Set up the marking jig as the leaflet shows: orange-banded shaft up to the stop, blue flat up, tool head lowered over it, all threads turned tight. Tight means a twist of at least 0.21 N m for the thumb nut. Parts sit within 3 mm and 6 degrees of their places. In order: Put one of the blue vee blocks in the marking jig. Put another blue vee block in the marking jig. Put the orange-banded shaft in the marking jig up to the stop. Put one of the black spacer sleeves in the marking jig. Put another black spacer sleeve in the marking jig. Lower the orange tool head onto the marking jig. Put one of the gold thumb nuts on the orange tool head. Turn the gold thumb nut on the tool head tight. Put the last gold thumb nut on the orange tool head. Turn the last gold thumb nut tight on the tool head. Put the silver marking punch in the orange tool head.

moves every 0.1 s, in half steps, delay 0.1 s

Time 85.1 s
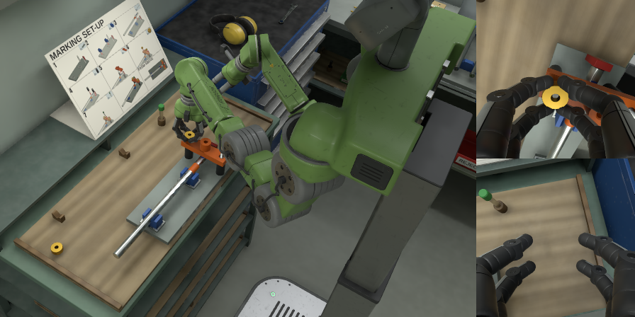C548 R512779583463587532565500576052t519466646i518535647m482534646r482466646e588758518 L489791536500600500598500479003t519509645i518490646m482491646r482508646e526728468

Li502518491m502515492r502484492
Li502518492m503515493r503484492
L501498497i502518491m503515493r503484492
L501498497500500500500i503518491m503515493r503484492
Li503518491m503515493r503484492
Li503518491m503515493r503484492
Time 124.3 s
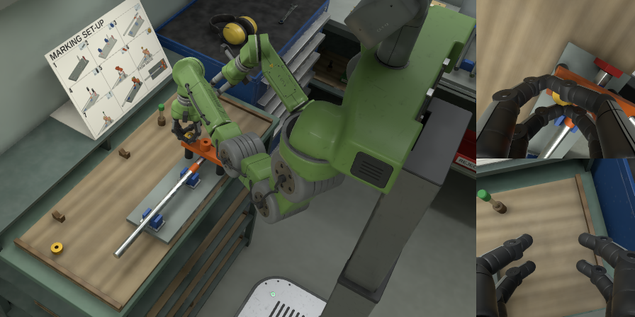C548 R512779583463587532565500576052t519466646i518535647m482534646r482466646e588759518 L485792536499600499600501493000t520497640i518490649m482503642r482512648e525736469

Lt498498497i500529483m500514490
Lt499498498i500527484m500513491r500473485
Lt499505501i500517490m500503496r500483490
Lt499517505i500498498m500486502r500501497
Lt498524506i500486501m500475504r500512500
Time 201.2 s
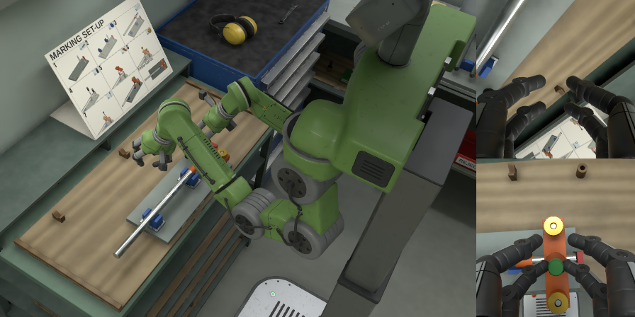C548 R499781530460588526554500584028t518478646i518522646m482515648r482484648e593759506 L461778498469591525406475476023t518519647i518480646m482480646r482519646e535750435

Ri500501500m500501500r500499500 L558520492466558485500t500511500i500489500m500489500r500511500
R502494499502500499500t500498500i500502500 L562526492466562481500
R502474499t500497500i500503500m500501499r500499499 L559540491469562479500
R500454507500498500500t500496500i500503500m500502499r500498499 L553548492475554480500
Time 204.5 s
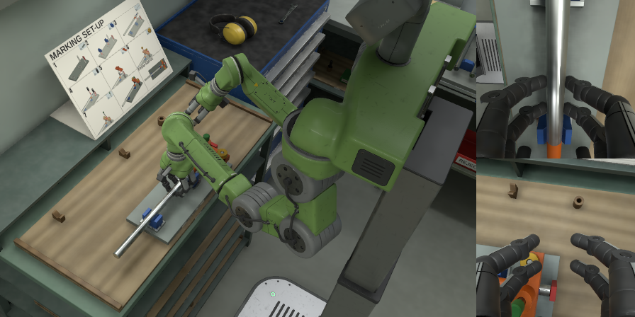C548 R490778548453587518536500593035t518474647i518526646m482526647r482474647e584758512 L482806495499600500414499551016t518516647i518484646m482484646r482516646e535749438

L502500499494500490500
L502500499493498488500
L502500499495498487500
L502500499495500487500
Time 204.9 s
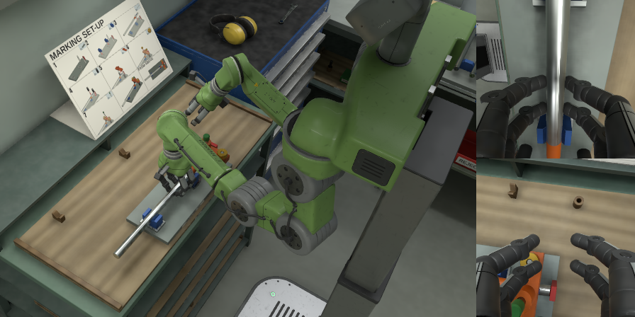C548 R490778548453587518536500593035t518474647i518526646m482526647r482474647e584758512 L482806495506600496414507550016t518515647i518483646m482483646r482516646e532747441

L502500499493500488500
hold
hold
hold
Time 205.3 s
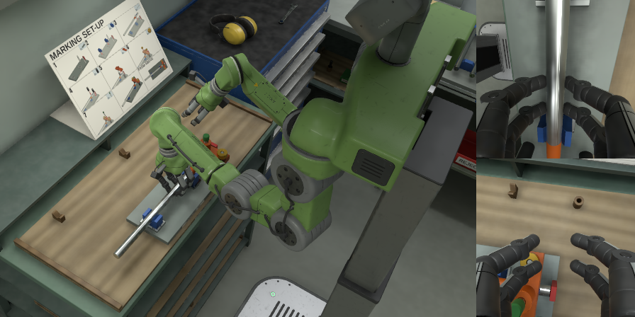C548 R490778548453587518536500593035t518474647i518526646m482526647r482474647e584758512 L482806495513599492415515550016t518515647i518483646m482483646r482516646e528744445

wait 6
Lt500487495i500518493m500518493r500484494
Lt500494498i500508498m500508498r500493498
Lt500501500i500499500m500499500r500501500
Lt500501500
Lt500501500i500498500m500498500r500501500
Lt500502500i500498500m500498500r500502500
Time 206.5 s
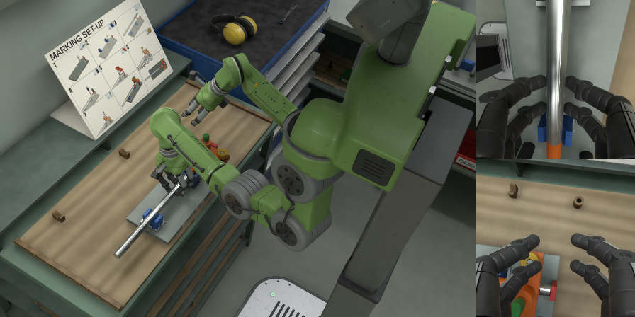C548 R490778547453587518536500593035t518474647i518526646m482526647r482474647e584758512 L482806495513599493415515550020t518518647i518482646m482482646r482518646e528744445

Lt500505500i500495500m500496500r500504500
Lt500511499i500490500m500490500r500511500
Lt500512499i500489500m500489500r500512500
Lt500508500r500509500
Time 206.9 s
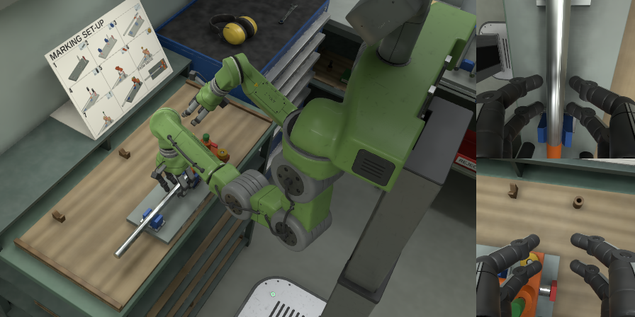C548 R490778548453587518536500593035t518474647i518526646m482526647r482474647e584758512 L482806495513599493415515550034t518525647i518475646m482476646r482524646e528744445

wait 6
L502498499
hold
L502496499
L502480499
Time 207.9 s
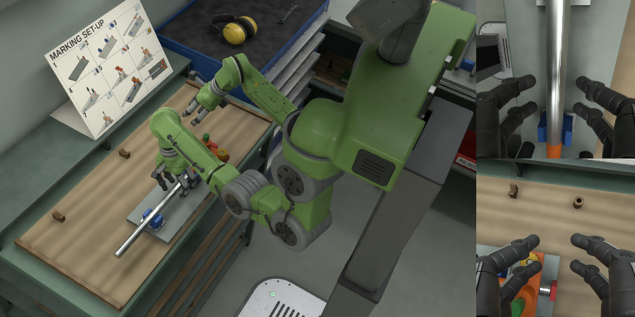C548 R490778548453587518536500593035t518474647i518526646m482526647r482474647e584758512 L482806495513599493415515550046t518531647i518469646m482469646r482531646e528744445

L501458497
L501434497
L502416499
L503422498
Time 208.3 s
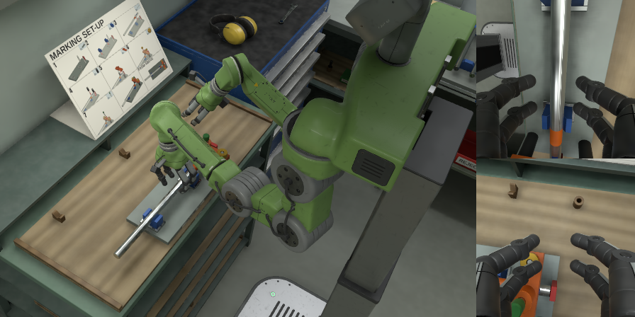C548 R490778548453587518536500593035t518474647i518526646m482526647r482474647e584758512 L482797495513599493414514550046t518531647i518469646m482469646r482531646e528741444

L503442498
L502466499
hold
hold
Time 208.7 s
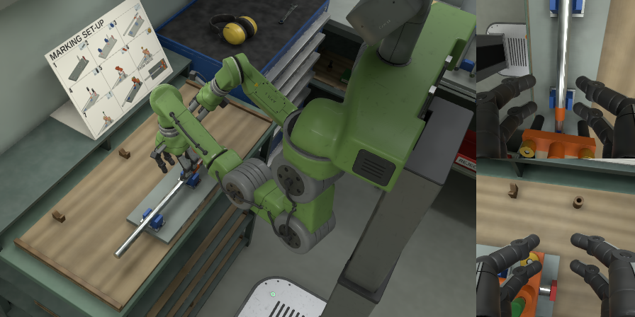C548 R490778547453587518536500593035t518474647i518526646m482526647r482474647e584758512 L482784495512599493414514550046t518531647i518469646m482469646r482531646e528734445

hold
hold
hold
L503498498
L505498497
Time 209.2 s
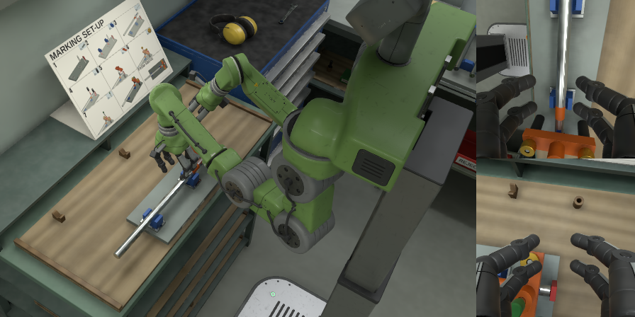C548 R490778548453587518536500593035t518474647i518526646m482526647r482474647e584758512 L482784495513599493415515550046t518531647i518469646m482469646r482531646e528733445

hold
hold
hold
hold
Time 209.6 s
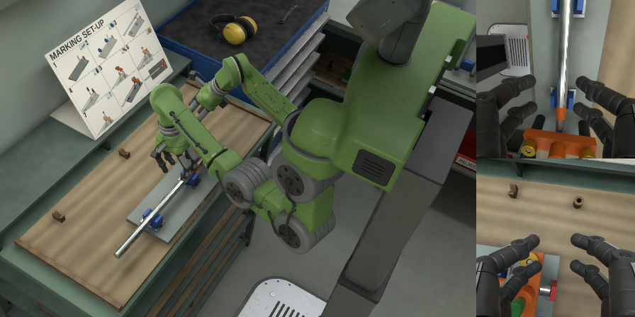C548 R490778548453587518536500593035t518474647i518526646m482526647r482474647e584758512 L482784495513599493415515550046t518531647i518469646m482469646r482531646e528733445

hold
hold
hold
hold
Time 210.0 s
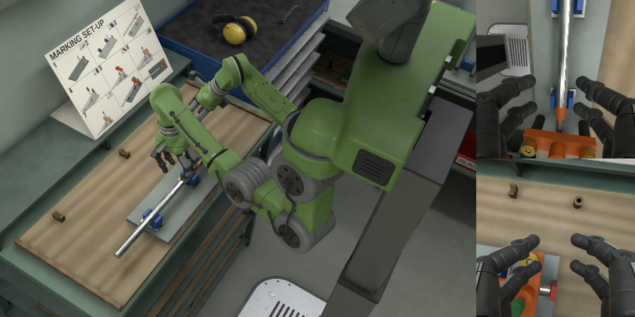C548 R490778548453587518536500593035t518474647i518526646m482526647r482474647e584758512 L482784495513599493415515550046t518531647i518469646m482469646r482531646e528733445

hold
hold
hold
hold
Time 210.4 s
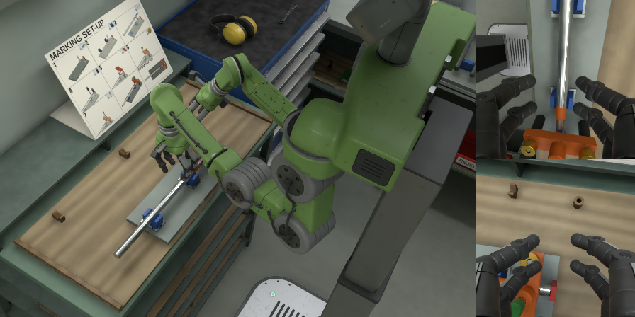C548 R490778548453587518536500593035t518474647i518526646m482526647r482474647e584758512 L482784495513599493415515550046t518531647i518469646m482469646r482531646e528733445

done
